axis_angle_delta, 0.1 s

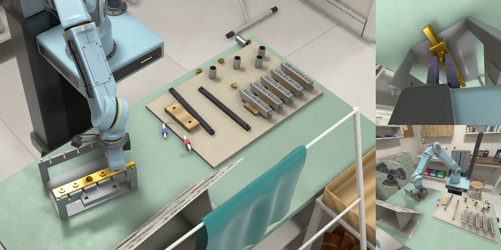R 540 -254 50, 1 0 -100, 88 -47 0, 12. Camera 1407 -803 1369, -48 45 -75, 66 75 3

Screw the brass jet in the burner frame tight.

position: 0.2 0.1 -0.1; rotation: -0.01 0.02 -1.00 28.0; gripper: 0.0
